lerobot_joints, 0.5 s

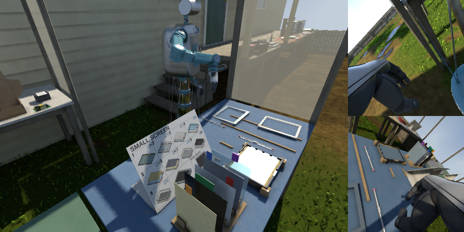R joints 52 74 -73 119 42 -100 127, 358 -450 1073, 0 0 -100, 15 -99 -1, 11, tips 17 28 106, 18 65 108, 6 43 75. L joints -26 39 -52 82 -74 -29 114, 91 256 737, 0 0 -100, -98 21 0, 40, tips 15 -19 125, 21 -75 125, 4 -75 126. Torso joints 503. Base. Camera 509 -1618 1552, -32 80 -50, 94 35 -4
{"right_j1.pos": 52.4, "right_j2.pos": 73.9, "right_j3.pos": -73.0, "right_j4.pos": 118.6, "right_j5.pos": 41.7, "right_j6.pos": -99.7, "right_j7.pos": 127.4, "right_grip.pos": 12, "right_thumb_x.pos": 17.4, "right_thumb_y.pos": 28.2, "right_thumb_z.pos": 106.1, "right_index_x.pos": 17.7, "right_index_y.pos": 65.4, "right_index_z.pos": 108.0, "right_middle_x.pos": 6.2, "right_middle_y.pos": 43.3, "right_middle_z.pos": 74.6, "left_j1.pos": -26.4, "left_j2.pos": 39.4, "left_j3.pos": -51.6, "left_j4.pos": 82.1, "left_j5.pos": -73.9, "left_j6.pos": -29.0, "left_j7.pos": 113.9, "left_grip.pos": 42, "left_thumb_x.pos": 15.2, "left_thumb_y.pos": -19.1, "left_thumb_z.pos": 124.6, "left_index_x.pos": 21.0, "left_index_y.pos": -74.5, "left_index_z.pos": 124.9, "left_middle_x.pos": 4.2, "left_middle_y.pos": -74.5, "left_middle_z.pos": 125.5, "t1.pos": 502.7, "forward.pos": 0.0, "left.pos": 0.0, "turn_left.pos": 0.0}

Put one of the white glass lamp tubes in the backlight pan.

{"right_j1.pos": 46.2, "right_j2.pos": 62.7, "right_j3.pos": -76.2, "right_j4.pos": 94.3, "right_j5.pos": 42.5, "right_j6.pos": -93.5, "right_j7.pos": 141.3, "right_grip.pos": 12, "right_thumb_x.pos": 17.6, "right_thumb_y.pos": 27.9, "right_thumb_z.pos": 106.1, "right_index_x.pos": 17.2, "right_index_y.pos": 66.0, "right_index_z.pos": 107.4, "right_middle_x.pos": 6.1, "right_middle_y.pos": 43.4, "right_middle_z.pos": 74.9, "left_j1.pos": -26.5, "left_j2.pos": 39.5, "left_j3.pos": -51.5, "left_j4.pos": 82.3, "left_j5.pos": -73.8, "left_j6.pos": -29.0, "left_j7.pos": 113.7, "left_grip.pos": 42, "left_thumb_x.pos": 15.4, "left_thumb_y.pos": -18.9, "left_thumb_z.pos": 123.8, "left_index_x.pos": 21.0, "left_index_y.pos": -74.3, "left_index_z.pos": 124.8, "left_middle_x.pos": 4.2, "left_middle_y.pos": -75.0, "left_middle_z.pos": 125.0, "t1.pos": 502.1, "forward.pos": 0.0, "left.pos": -0.2, "turn_left.pos": 0.0}
